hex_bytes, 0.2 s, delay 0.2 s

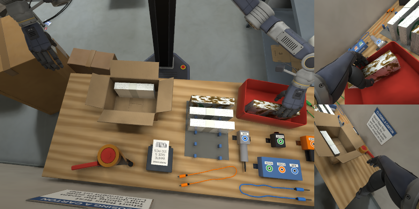R -455 600 434, 0 100 0, 37 0 -93, 96, tips 15 -12 123, 21 106 124, 4 106 125, -13 107 122, -28 104 102. L 513 798 254, 0 100 0, 24 0 97, 53, tips 15 -13 124, 21 -81 126, 4 -81 125, -13 -81 121, -27 -83 109. Base. Camera 926, -5 94 32, 100 5 0

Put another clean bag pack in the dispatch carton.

8008008008008008000008008008008008008008008008008008008008008008009A871E7868027FD7BC735800800800800800800800800800800800800800800800800800800
